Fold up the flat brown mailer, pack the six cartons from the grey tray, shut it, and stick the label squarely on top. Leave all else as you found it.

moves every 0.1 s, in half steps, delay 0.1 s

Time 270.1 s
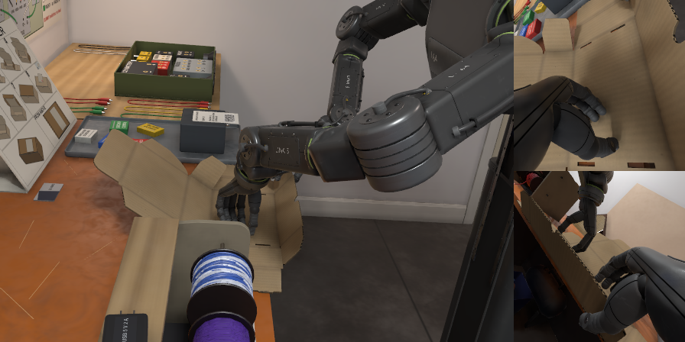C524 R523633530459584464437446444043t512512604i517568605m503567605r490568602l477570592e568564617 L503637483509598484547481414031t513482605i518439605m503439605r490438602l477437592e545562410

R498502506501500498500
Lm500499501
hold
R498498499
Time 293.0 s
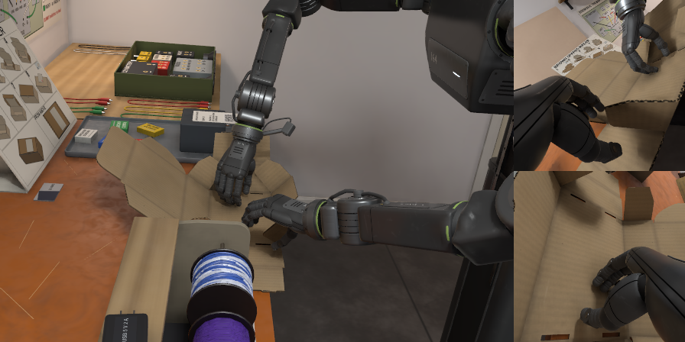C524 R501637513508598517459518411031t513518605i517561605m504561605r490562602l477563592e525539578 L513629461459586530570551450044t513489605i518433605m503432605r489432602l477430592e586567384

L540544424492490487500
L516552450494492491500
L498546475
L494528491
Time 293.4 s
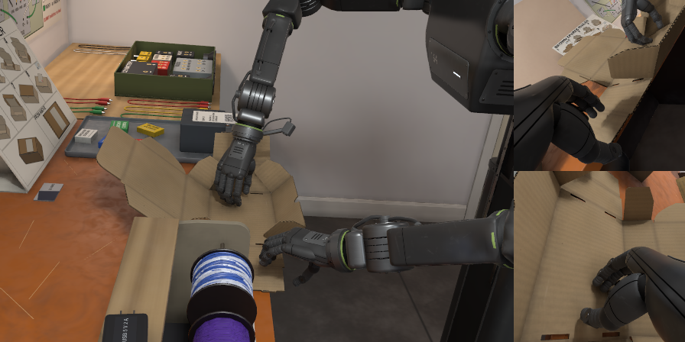C524 R501637513508598517459518411031t513518605i518561605m504561605r490562602l477563592e525539578 L520638446464590523577543453044t513489605i518433605m503432605r489432602l477430592e594564381

hold
hold
hold
L496500502
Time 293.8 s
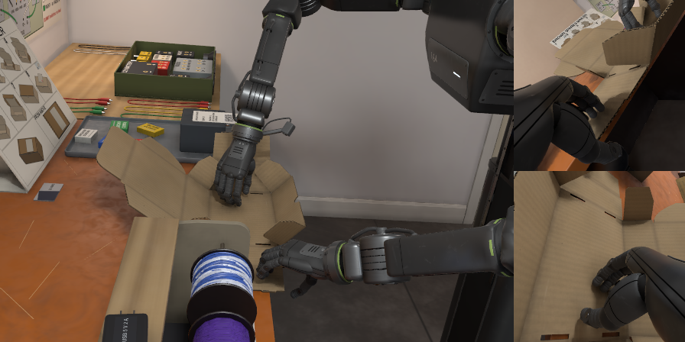C524 R501637513508598517459518411031t513518605i518561605m504561605r490562602l477563592e525539578 L520640446464591522577542453044t513489605i518433605m503432605r489432602l477430592e594565381

Ri501518501 L478498500
L462496499
L460484500
L467466503498500499500
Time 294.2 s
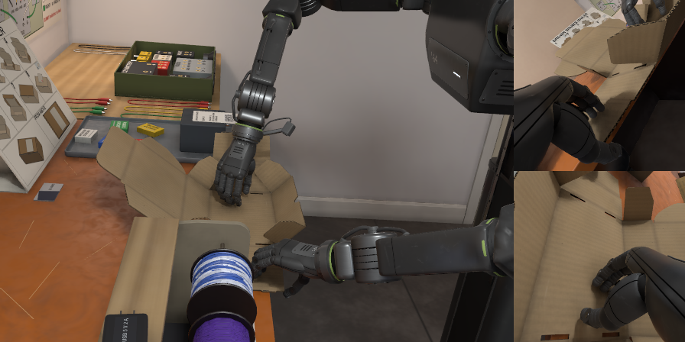C524 R501637513508598517459518411030t513518605i518561605m504561605r490562602l477563592e525539578 L516639445464591522577542453044t513489605i518433605m503432605r489432602l477430592e592566382

L479448510498502499500
L485434516498504499500t499498500
L487430527498508496500t499496500
L487430535498510496500t499495500
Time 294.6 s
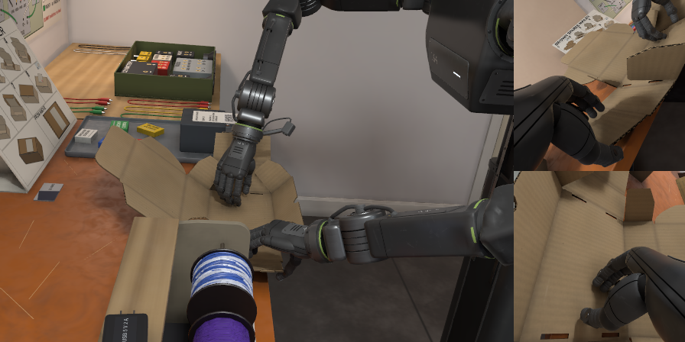C524 R501637513508598517459518411031t513518605i517561605m504561605r490562602l477563592e525539578 L512630447465591522577541451047t513492604i518433605m503432605r489432602l477430592e588561380

L486434543498514496500t499494500
Ri502517500 L487440549498516496500
L487444556498518496500t499493500e443456506
Ri503516500 L487450561496518495500e437458512
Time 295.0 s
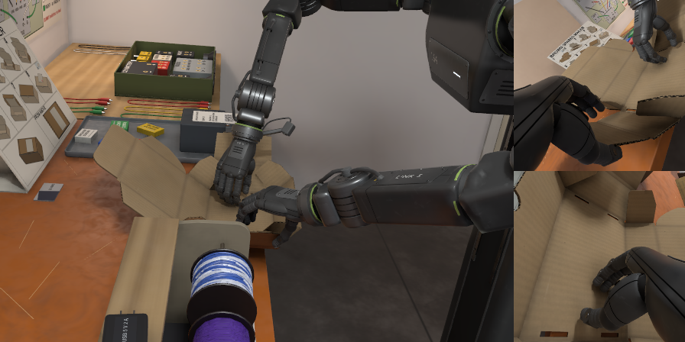C524 R501637513507598517459518411031t513518605i517562605m504561605r490562602l477563592e525539578 L510619454469592523574539445046t513491604i518433605m503432605r489432602l477430592e581553379

L488456566496518495500e432464520
Ri503515501 L490464570496518495500
L493472569496518495500
Ri502515501 L494480568496522495500t501498500
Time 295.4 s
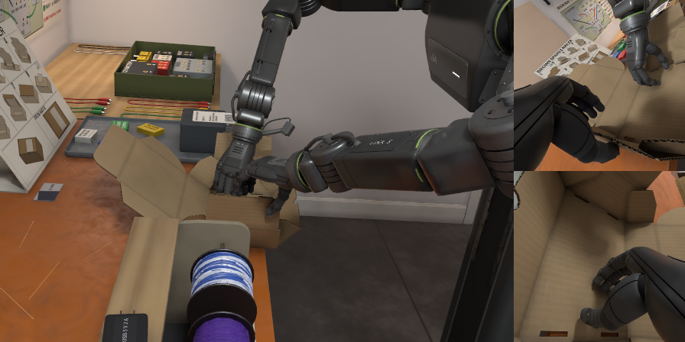C524 R500637513507598517459518411031t513518605i518563605m504561605r490562602l477563592e525539578 L508612466474593524568536436042t511488605i518433605m503432605r489432602l477430592e570547382

Ri502514501 L493492558496530495500
L493500548493536496500t502498500
L493504543493528496500t502499500
L493506543493516496500
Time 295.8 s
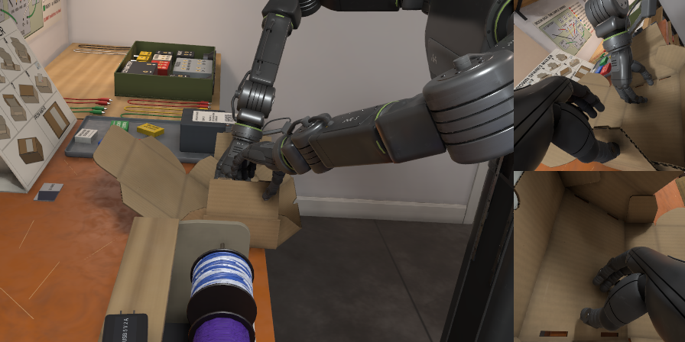C524 R500637513507598517459518411031t513518605i518562605m504561605r490562602l477563592e525539579 L507611477482595525555531422043t512488605i518433605m503432605r489432602l477430592e556539390

Ri502513501 L494512546491506492500
Ri502513502 L494520546485502490500
L495526544487502491500
L496526543492500495500
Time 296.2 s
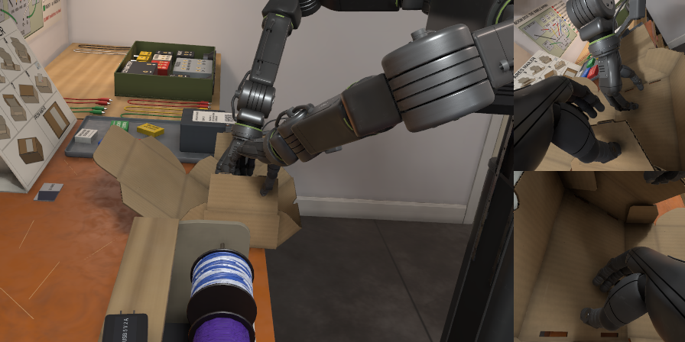C524 R500637513507598517459518411031t513518605i518562606m504561605r490562602l477563592e525539579 L506613484487597520554524419043t513488605i518433605m503432605r489432602l477430592e548537396

Ri502513501 L498524544t501499499e469516540
L498520544
L498512532t501499500
Ri502513500
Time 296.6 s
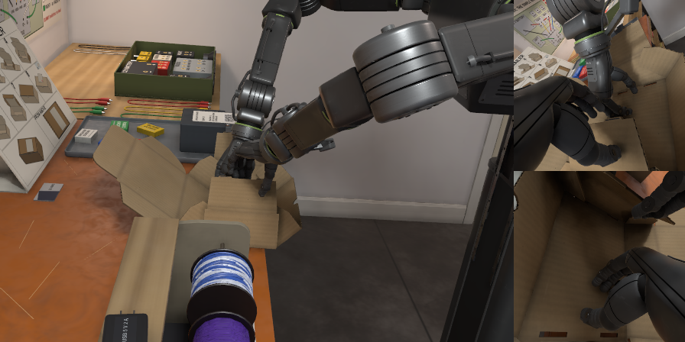C524 R500636513507598516459518411031t513518605i518561607m504561605r490562602l477563592e525539579 L506617492489598517554520418046t512492604i518433605m503432605r489432602l477430592e541539405

Lt502496500
Lt503495500
Ri502512500 Lt503494500
hold
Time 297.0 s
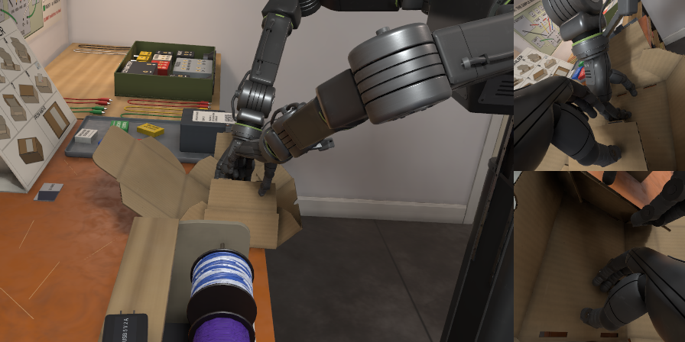C524 R500637513507598516459518411031t513518605i518562606m504561605r490562602l477563592e525539579 L506617492489598517554521419046t512491604i518433605m503432605r489432602l477430592e541539405

L499500497t503498500i500497500m500497500r500497500l500497500
L498490477505502503500t503505501i500491500m500491500r500491500l500494499
Ri502511501 L497476453508506505500t503513501i500486500m500486500r500487500l500491498
L497464436512506508500t502520499i500484500m500483500r500485500l500489496
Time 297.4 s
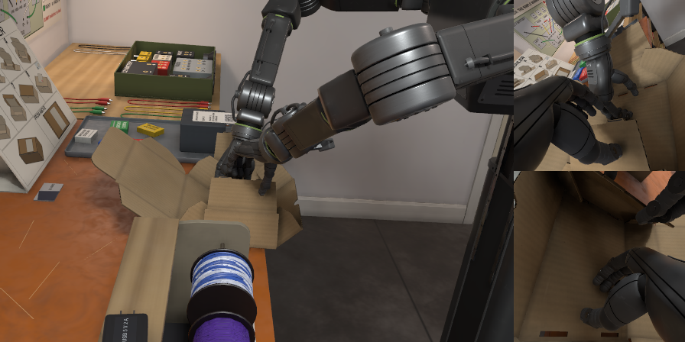C524 R500637513507598516459518411031t513518605i518563605m504561605r490562602l477563592e525539579 L505615489488597520553523418059t514495605i518424606m503424605r489423602l477424591e543538402

Ri502510501 L497454431513506509500t501521496i500488499m500486500r500486500l500489495
L501438448510504507500t500516495i500493499
Ri502510502 L512426467t500509495l499495497
Ri502510502 L540422483502502501500
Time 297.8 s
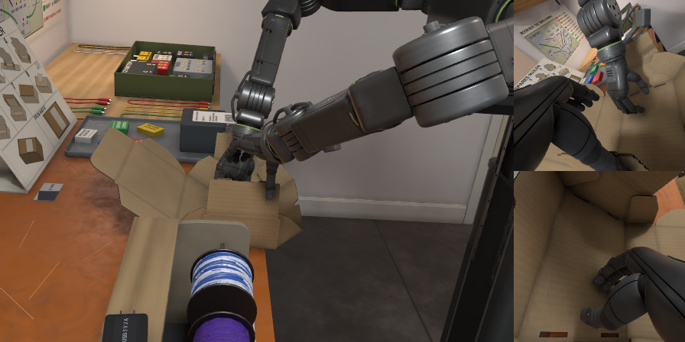C524 R500637513507598517459518411031t513518605i518562605m504561605r490562602l477563592e525539579 L505607480484595526549530418081t514516601i518411604m503410605r489410602l477414587e550534394

Ri502510502 L570430488500500500500t499496502
L583458494499492497500t499493504
L575490501499482497500
Ri502509502e498506492 L556526510498470496500t499496502e518562488
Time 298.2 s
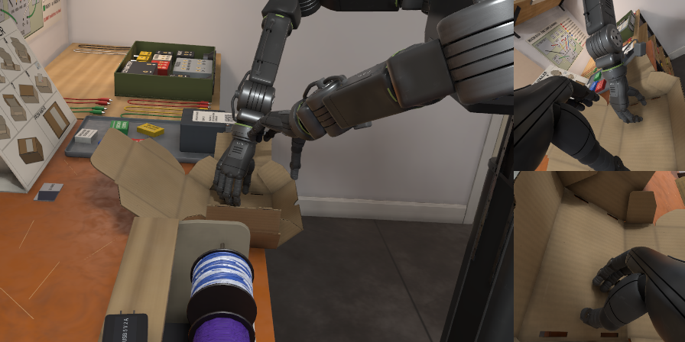C524 R500637513507598517459518411031t513518605i518562605m504561605r490562602l477563592e525539578 L518597478483595525553530421081t513512603i518412605m503410605r489410602l477414587e560528386

L537550517498460496500e497580505
L525564524498454496500e480592523
Ri502509501 L521568526497452498500e473596535
L521570526497452498500e469594544
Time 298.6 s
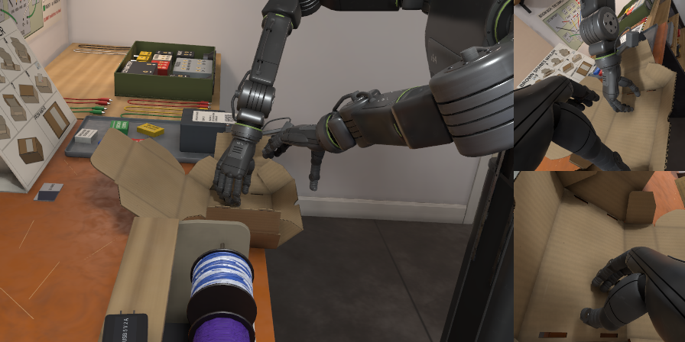C524 R500637513507598516459518411031t513518605i518561606m504561605r490562602l477563592e525539578 L523605480480596520570528434081t513511603i518412605m503410605r489410602l477414587e559539387

L521566523497456498500
L515544517498470499500
Ri501509500
L502506504
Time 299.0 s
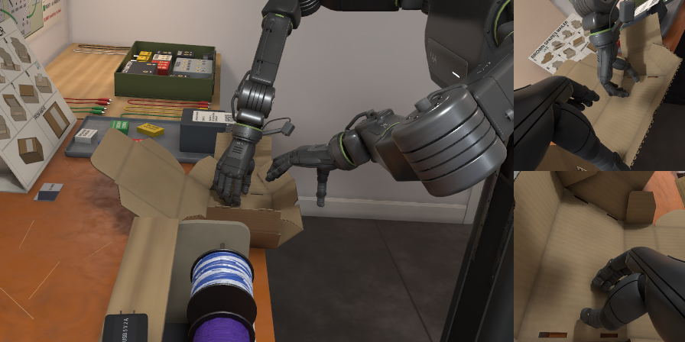C524 R500637513507598516459518411031t513518605i518561606m504561605r490562602l477563592e525539578 L526615484478597513584526453081t513510603i518412605m503410605r489410602l477414587e554555395

hold
hold
L500528500
L497556501
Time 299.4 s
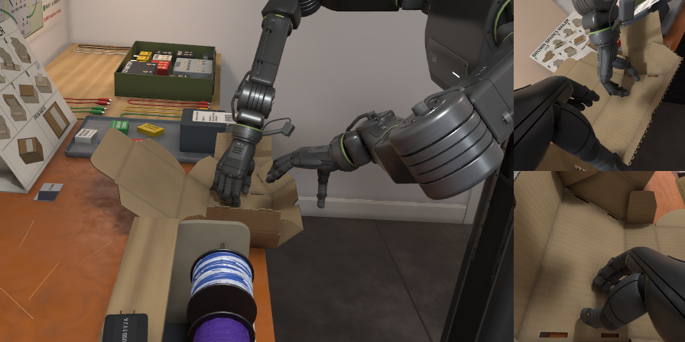C524 R500637513507598516459518411031t513518605i518562605m504561605r490562602l477563592e525539578 L526616484477597513584526453081t513510603i518412605m503410605r489410602l477414587e554555395

Ri501508502 L497576501
L493574500500498500500e502536518
L483560501
Ri502508502 L471538500
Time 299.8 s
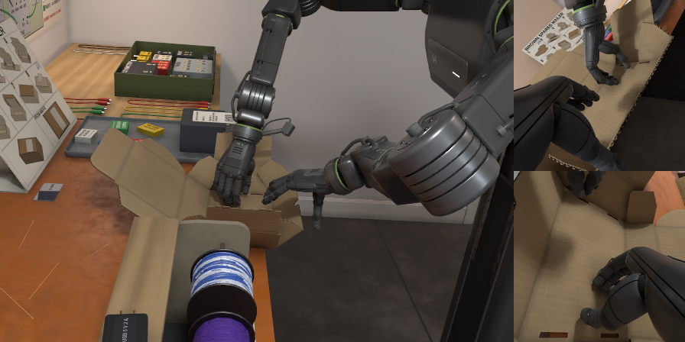C524 R500637513507598517459518411031t513518605i517562605m504561605r490562602l477563592e525539578 L525628484477597513584526453081t513511603i518412605m503410605r489410602l477414587e555561397

L461518501498500496500
Ri502508502 L457500500495500492500
L456490502489500483500
L457484503485500476500
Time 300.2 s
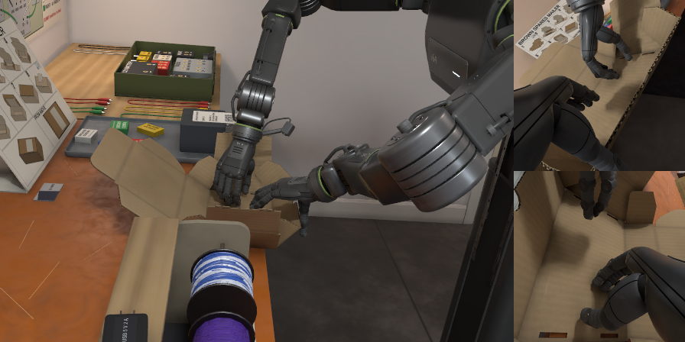C524 R500637513507598516459518411031t513518605i518561606m504561605r490562602l477563592e525539578 L519631484480597511585522453081t513512603i518412605m503410605r489410602l477414587e553561400

L462488504481500466500e439436539
L466494504479500460500t499498501e435428548
Ri502508501 L475500502475500458500t499497501
L484504502475500458500
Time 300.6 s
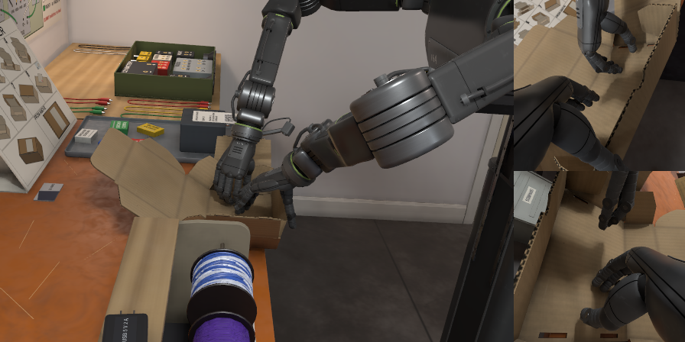C524 R500637513507598516459518411030t513518605i518561606m504561605r490562602l477563592e525539578 L513630484501600500587499452081t513513602i518412605m503410605r489409602l477414587e544552405

Ri501508500 L490508501475500458500t499496502
L496510499477500459500t499496501
L497512501481500466500
L499514502486500477500t499495502
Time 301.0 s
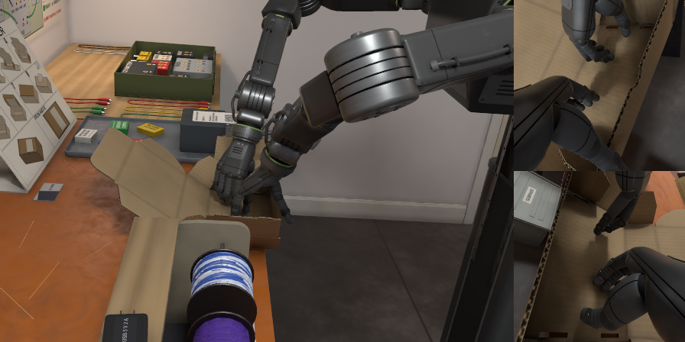C524 R500637513507598516459518411031t513518605i518562605m504561605r490562602l477563592e525539578 L512632483526596486584471454081t513513602i518412605m503410605r489409602l477414587e535543415

L499516502t499494502
L500516500t500493502
L501514498
Ri502506502 Lt500494502
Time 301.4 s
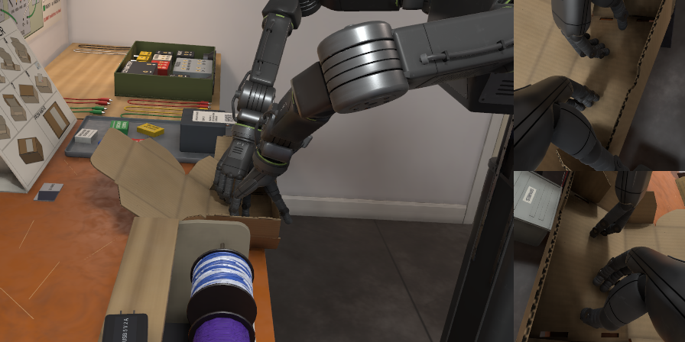C524 R501637513507598517459518411031t513518605i517562605m504561605r490562602l477563592e525539578 L512633483532593482582464455081t512511603i518412605m503411605r489409602l477413586e533542420

Lt500495502m501499501
Lm501498501
Ri502506502 Lt501492503
hold
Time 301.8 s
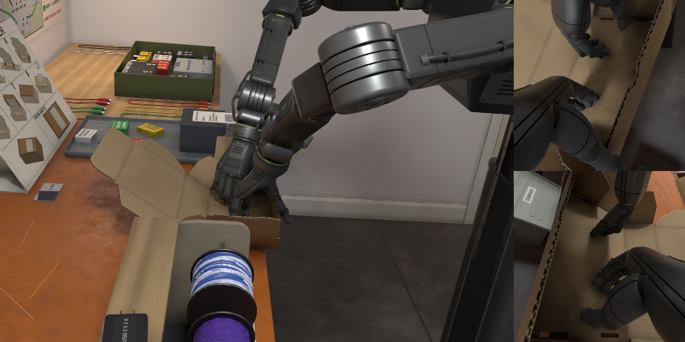C524 R501637513507598516459518411031t513518605i518562605m504561605r490562602l477563592e525539578 L512633483531593483582464455081t512513602i518412605m503412605r489409602l476413586e533542420

Ri502506501 L501514498t501491503m501497501
L501518498e496502509
hold
Lm500495500
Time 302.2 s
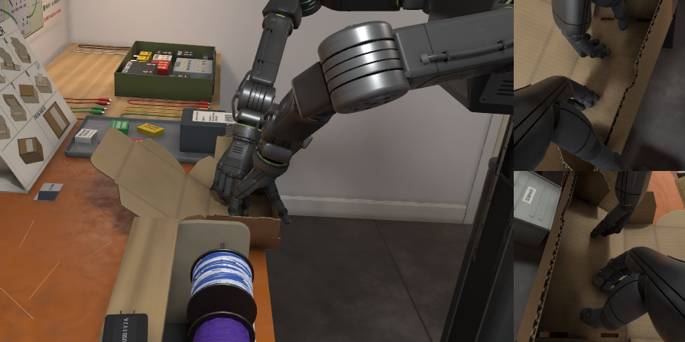C524 R501637513507598516459518411031t513518605i518562605m504561605r490562602l477563592e525539578 L512633483530594483582465455081t513511603i518412605m504413605r489409602l476413586e533542420

Ri502505501 Lt499492502m500494500
hold
Lt499492502m500493500
Lm500492500
hold
Ri502504501 Lm500491500
Lm500490500
Lt498495501
Lm499489499
hold
Lm499488498
Lm500487498
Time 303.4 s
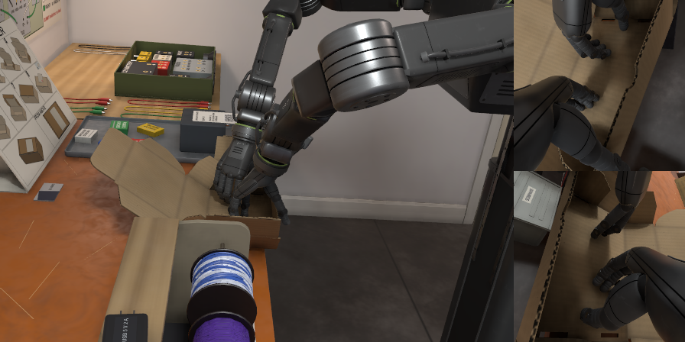C524 R501637513507598516459518411031t513518605i517561606m504561605r490562602l477563592e525539578 L512633483530594483582465455081t513508604i518412605m504413605r489409602l476413586e533541420

Ri501503502
Lm500486498
hold
L504516498t499496501m499485498
Ri502504501
Lt500496501m499484498
Ri502504500 Lm499484497
Lm500483497
Lt500497500
Lt500498500m500482496
Ri502503501 Lt499499500
Lt499500500
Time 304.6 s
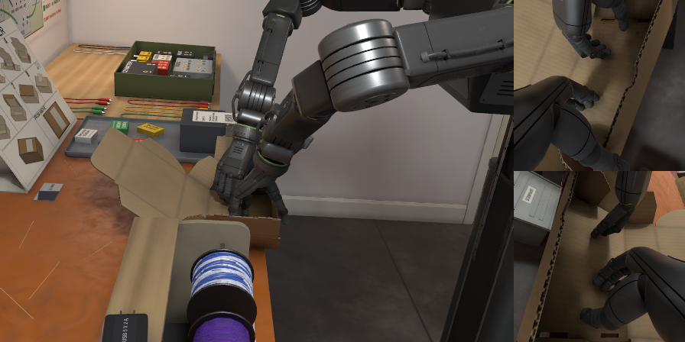C524 R501637513507598517459518411031t513518605i517562605m504561605r490562602l477563592e525539578 L512633483530594483582466455081t513507604i518412605m504413606r489409602l476413586e533541420

Lm499481496
Lm499481495
Lm499480495
Ri502502501
Lm499479495
hold
Lm500479494
Lm500478494
Ri502502502
hold
Lm499477494
hold
R506508506t500495500i502507500m500504500r500504500l500504500e502508504 Lm499477493
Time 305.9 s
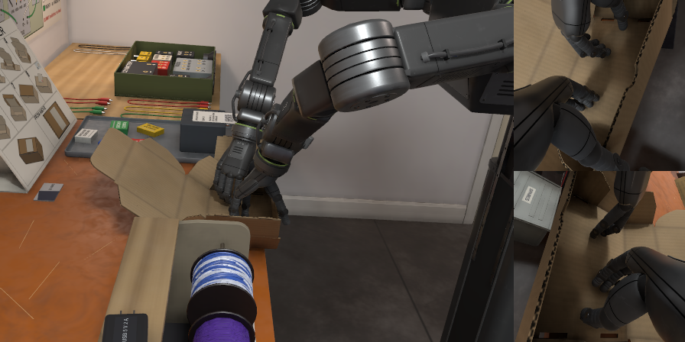C524 R500637513507598517459518411030t513518605i518561606m504561605r490562602l477563592e525539578 L512633483530594483582465455081t513507604i518412605m503412605r489409602l476413586e533541420

R507484504t500490500i503514500m500510500r500510500l500510500e507504519 Lt500499500
R507452504t500485500i503521499m500514501r500514500l500511500e514498538
R501412503503500499500t500483500i501523497m500517500r500517500l500512498e513468542 Lm500476493
R496394509498506499500t500482499i498515498m500517500r500517500l500511496
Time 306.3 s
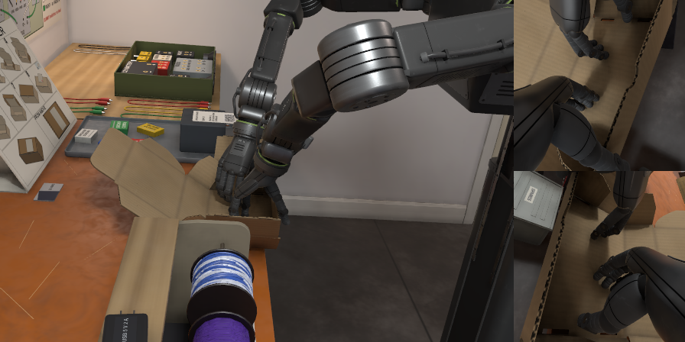C524 R501632514508598518459520411057t513506605i520578606m504573606r489574602l477575592e527538584 L512633483530594483582465455081t514507604i518412605m503411605r489409602l476413586e533541420

R487396523494516498500t500486499m500514500r500511500l500509496
R479410539488530497500m500508500r500507500l500507496
R468428556482542495500l500505497 Lt498499500m500479494
R462444569477550495500 Lt498499500m500480494
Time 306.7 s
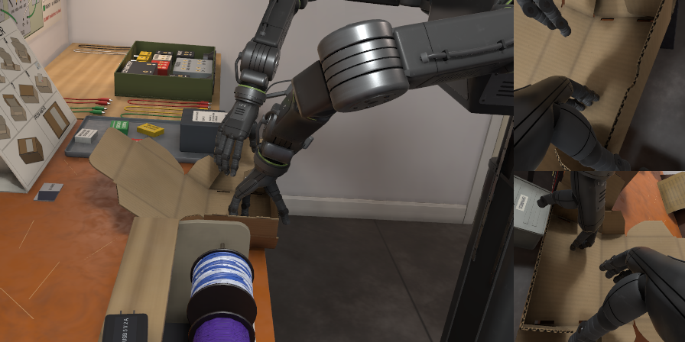C524 R499614518510599512449516416081t513490603i518590604m504589606r489589602l477585587e532530594 L512633483530594483582466455081t514507603i518412605m503409605r489409602l476413586e533541420

R460456576474554495500e555490577
R458466580474554495500e555496569
R456480581474556495500e553504561
R458492583474556495500e549514553 Lm500480494
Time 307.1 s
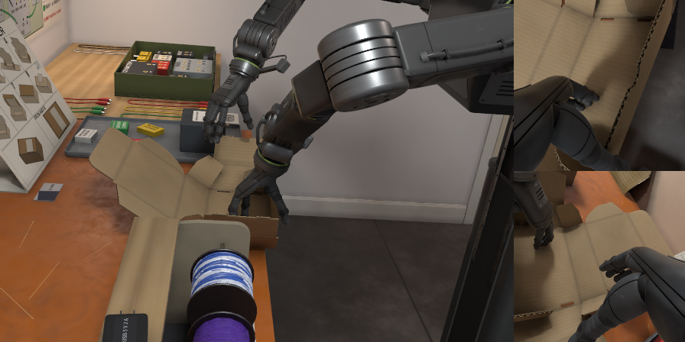C524 R493606529514599495427507432081t513490603i518590604m504590606r489590602l477586587e539529604 L512633484530594483582466455081t514507603i518412605m503409605r489409602l476413586e533541420

R457502584476556496500l499502499 Lm500481495
R457508584475554498500
R456516581475552498500
R456534571477544502500 Lt498498501
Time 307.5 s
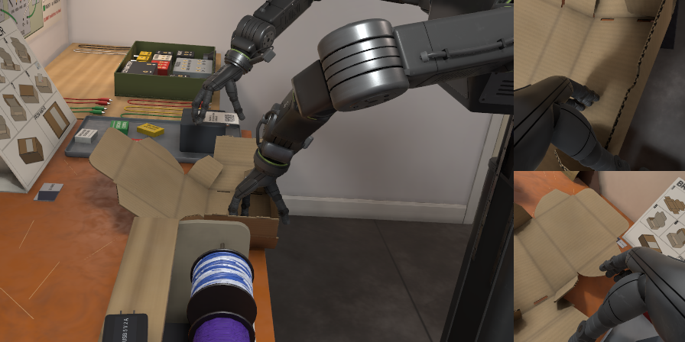C524 R485606543511596475408501460081t513490603i518590604m504590606r489590602l477587586e548532613 L512633484530594483582466455081t513507603i518412605m503410605r489409602l476413586e533541420

R460560550484532506500 Lm501481495
R469580522489522510500 Lt498498500
R478584490493516507500 Lt498498500m501482495
R487576465493516500500
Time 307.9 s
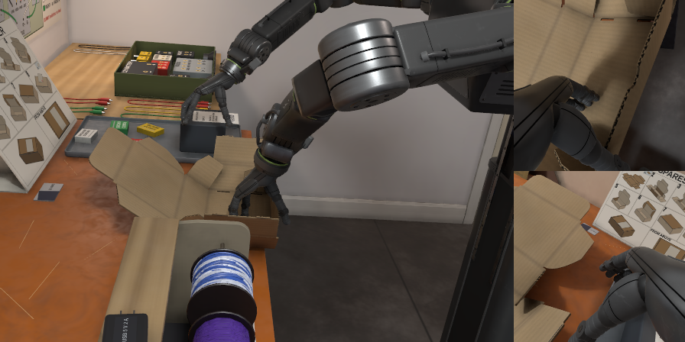C524 R478616553501592462402494483081t513490603i518589604m504590606r489590602l476588586e550543614 L512633484530594483583466455081t513508603i518412605m503409605r489409602l476413586e533541420

R496560445491518492500 Lt499498500
R498546437485518483500
R498536437479516474500 Lm501482496
R498528441475510469500e451496454
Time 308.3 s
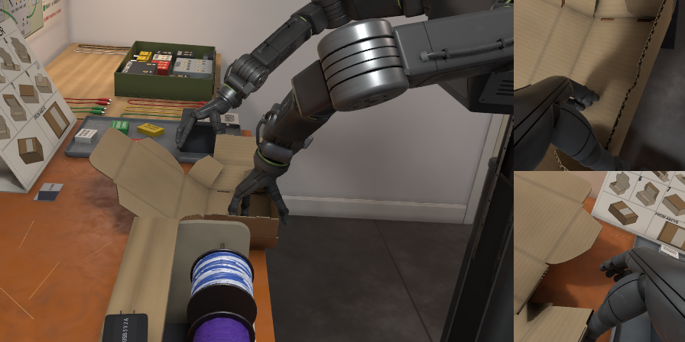C524 R477626544503589455400500494081t513490603i518589604m504590606r489590602l476588586e546552608 L512633484530594483583466455081t513507603i518412605m503410605r489409602l476413586e533541420

R497520450473504468500e449476454
R493514460473500473500e461492460 Lm501483496
R491510463470494476500
R492508461465490477500 Lt498498501
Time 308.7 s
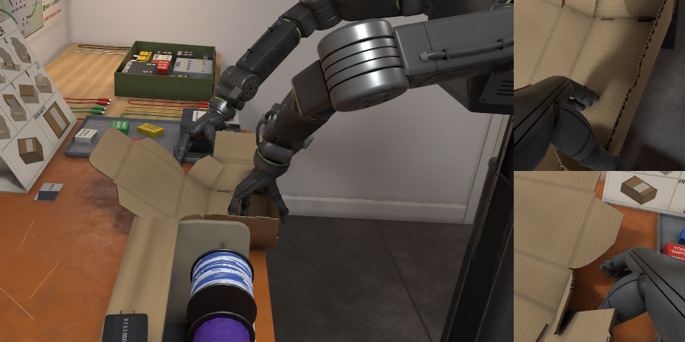C524 R477630535516580443401516495081t513490603i518589604m504590606r489590602l476588586e540550602 L511633484530594483583466455081t513507603i518412605m503410605r489409602l476413586e533541420

R496506459459482483500
R496504459457480489500
R498502470469484496500 Lm502483496
R500500481 L508518495498502492500t498498500m503484496
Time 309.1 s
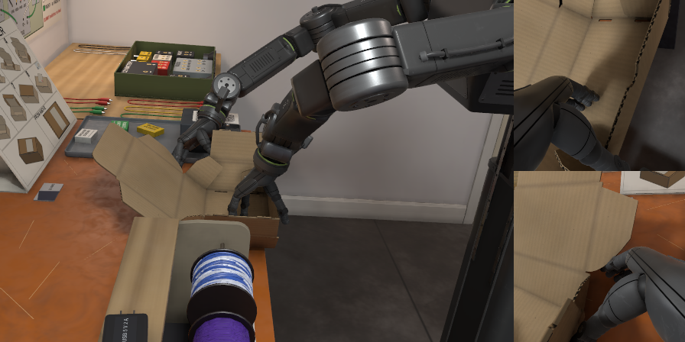C524 R476630528531563428405526482081t512490603i517589604m504590606r489590602l476588586e543565597 L511633484530594483583466455081t513507603i518412605m502409605r489409602l476413586e533541420

L508518495t498499500
Rt502500500 Lm504485497
Lm505486497
Ri502499501 Lm505487497
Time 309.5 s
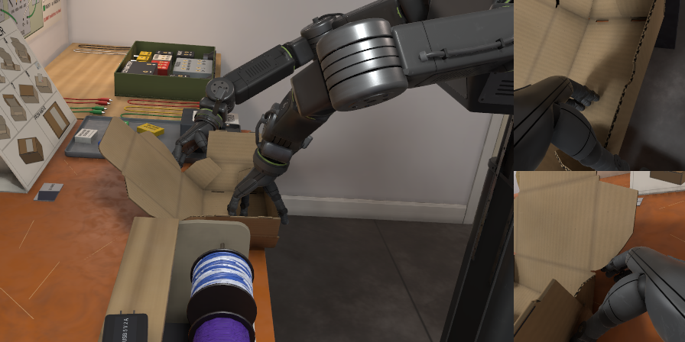C524 R476630527533557425406524477081t512490603i517590604m504590606r489590602l476588586e544568595 L511633484530594483583466455081t513507603i518412605m501408605r489409602l476413586e533541420

Rt502498499
R507500493500498500500t502497498 Lm506488498
R520500494t501496498i502500500
R532500495497500501500 Lm506489498
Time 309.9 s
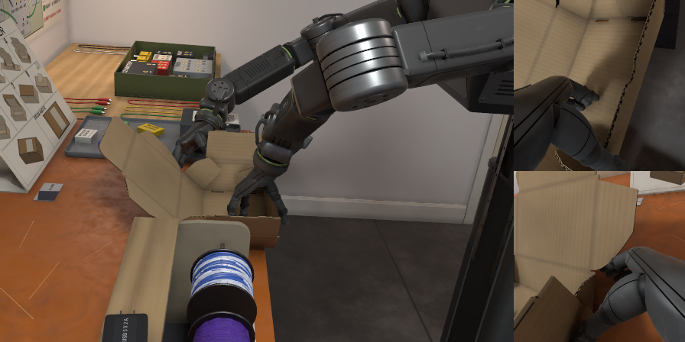C524 R476630526533557425406524477081t513488602i517589604m504590606r489590602l476588586e544569595 L511633484529594483583466456081t513507603i518412605m502408605r489409602l476413586e533541420

R538500496i502499500
R540498497 Lm506490499
R539500499498502499500i500500501
R540500497 Lm506491499
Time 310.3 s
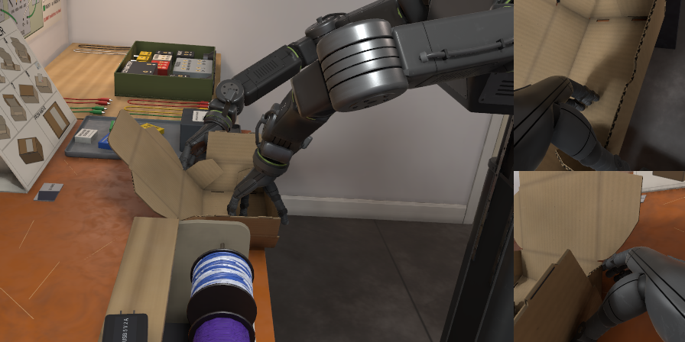C524 R482630526532556424406524477081t512486601i519590603m504590606r489590602l476588586e547568599 L511633483529594483583466456081t513507603i518412605m503408605r489409602l476413586e533541420

R540502497497502501500 Lm506491499
R540498497i500495502e516492523 Lm506491499
R535496497498502499500e513488520 Lt498498500m506492499
R529492495499504490500i499494502e500480514
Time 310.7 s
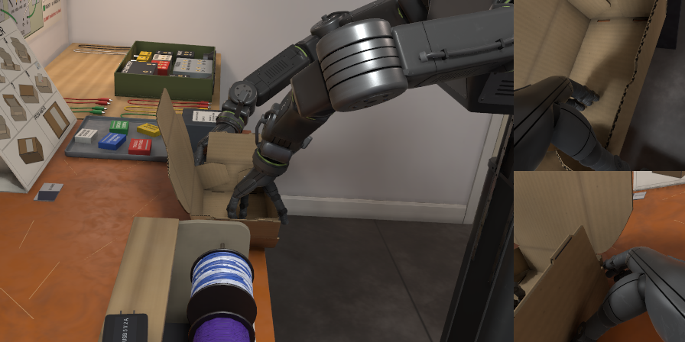C524 R489630526531555423405523479081t512486601i518593603m504590606r489590602l476588586e551566605 L511633483529594483583466456081t513508603i518412605m503409605r489409602l476413586e533541420

R518488490503508478500i499493503e481464507
R508484488506512466500i500492503e465450499
R499480490506514458500m501497500e456446490 Lm504492499
R499482487505520463500i501492502m501496500e462446489
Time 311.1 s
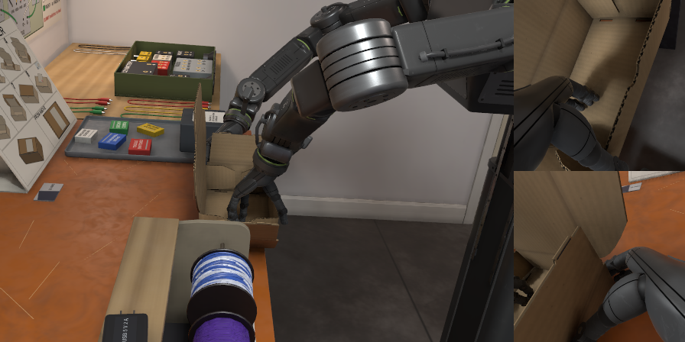C524 R492628526532553421407533484081t512485600i517591603m503592605r489590602l476588586e549561606 L511633484529594483583466455081t512507603i518412605m505409605r489409602l476413586e533541420

R501488484504528476500i501493502 Lm503492499
R508496477502534494500m501495501 Lt500498501
R513500477498530511500t504501501e433400456 Lm502491499
R513504487499522521500m501494501e436412448
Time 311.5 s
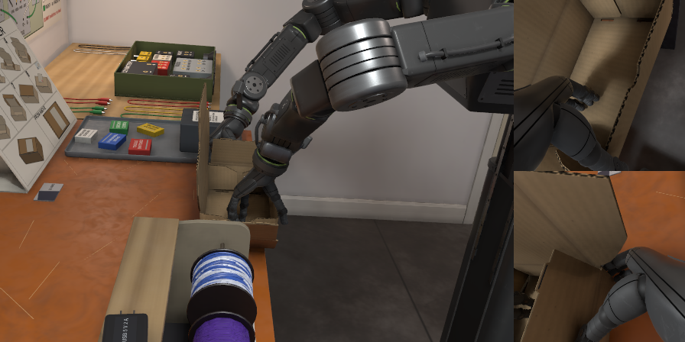C524 R491626523525550417412547502081t508483599i518587605m503592604r489590602l476588586e540547603 L511633484530594483583466455081t512509603i518412605m505410605r489409602l476413586e533541420

R507510500502508525500t507502502m501494502r501500500e468458472 Lm502490499
R502516504504496527500i500498501
R503522502504492527500i500499500m500495501e515536510 Lt501497501
R503522502502496523500t499504502e511534505 Lt501497500
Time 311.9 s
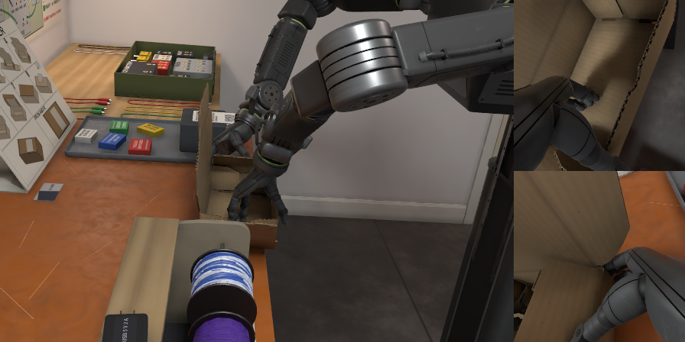C524 R492627523514552416407536506081t516482599i518586605m504589606r489590602l476588586e537543600 L511633484530594483582466455081t512509603i518412605m505411605r489409602l476413586e533541420

R504518501502500516500i499498500e504524498 Lm501490499
Rm499499500
Ri499497501 Lt500498501
Rt489504501i499496501 Lt500499501
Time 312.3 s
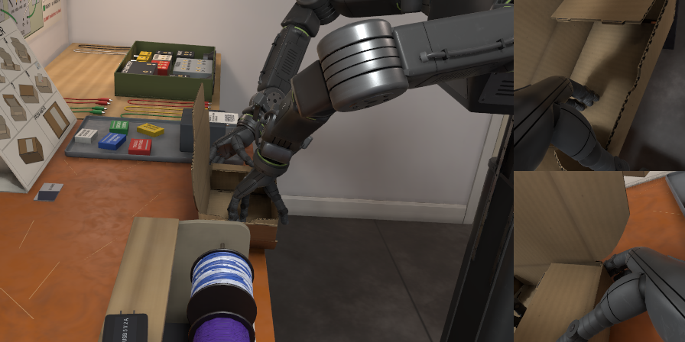C524 R492629523510554416404526505081t524482599i518586605m504588605r490590602l476588586e538547601 L511633484530594483582466455081t513507603i518412605m504410605r489409602l476413586e533541420

Rt487504501i499495501m499499500 Lm500490499
Rt485505501i499494501
R503506499502498501500t483504501i499493501m499500500
Rt482504501i499492502m499500500 Lm500490499
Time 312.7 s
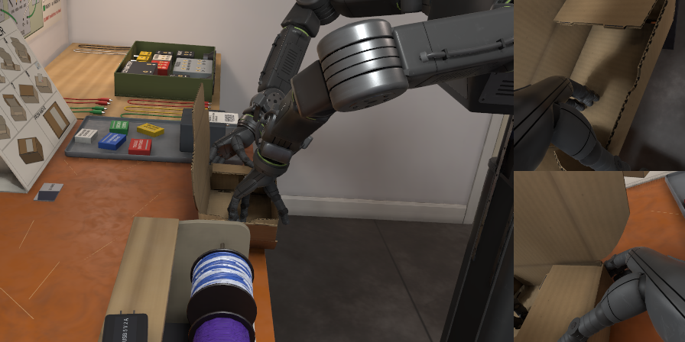C524 R492629523510554416404526505081t523482598i518585605m504588605r490590602l476588586e538547601 L511633484530594483582466455081t513509603i518412605m504410605r489409602l476413586e533541420

Rt481504500i499490502 Lt500498500
Rt481504500i499489503m499501500
Rt481505500i499490502m500501500 Lt499498500m499490499
R504508501t481505500i499491502m501501500
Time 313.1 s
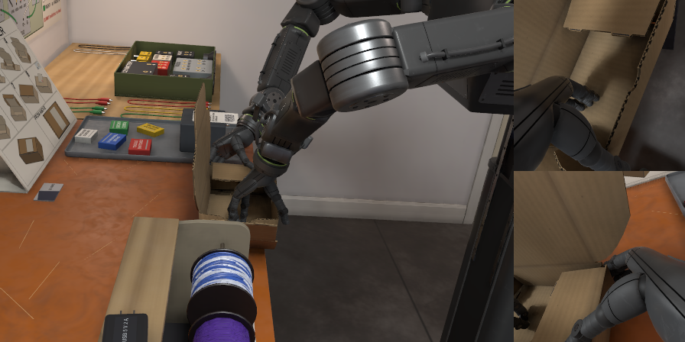C524 R492629523510554416404526505081t517482599i517584606m502589605r490590602l476588586e538546601 L511633484530594483582466455081t514508603i518412605m504411605r489409602l476413586e533541420

Rt481505500
Rt480506499i500492501
hold
Rt479506499 L508514495
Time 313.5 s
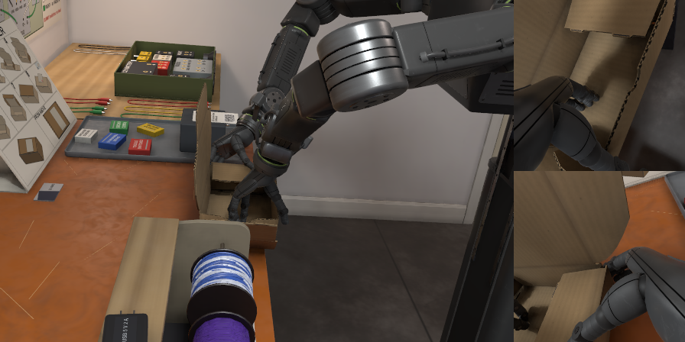C524 R492629523510554416404527505081t516482599i517583606m504589605r490590602l476588586e538546601 L511633484530594483582466455081t513507603i518412605m504410605r489409602l476413586e533541420

Ri500492502 L509498497
Rt479507499 L510478495m499490499
Rt478507499 L509452497
Rt477508499i500494501 L508426498t500500501m500502500
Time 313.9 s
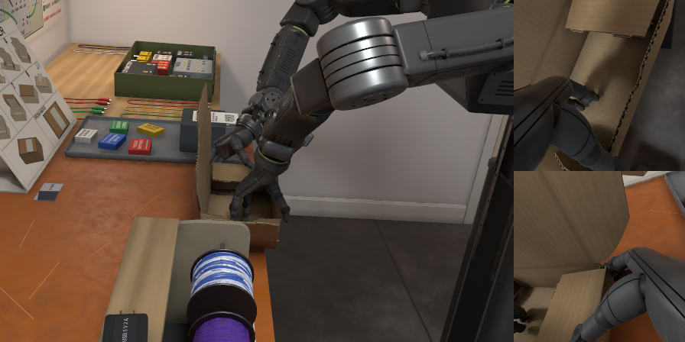C524 R492629523511554416404528505081t514480598i518581607m504589605r490590602l476588586e538546601 L512630483532593482581464455081t513507603i518412605m503401604r489409602l476413586e533539419

Rt477510499 L506410502t500502500m500508501
Rt478511499i500497500 L504410501t500503500m501508501e505440489
Rt480512500 L503438499
Rt482512501 L502468501t500502500m500502500
